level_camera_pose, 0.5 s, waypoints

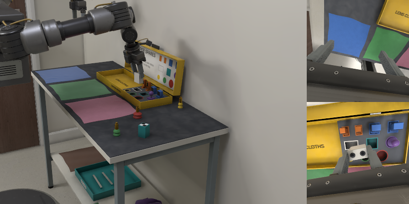R -61 524 1704, 21 97 16, 61 0 -79, 41. L -394 343 2039, 0 100 0, 53 0 -85, 110. Base. Camera 1436, 1 36 93, 100 -2 0
R485631676521597516561500421041 L401586760500600500553500415110 B500500500

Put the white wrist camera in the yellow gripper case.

R483638682522597513550500414037
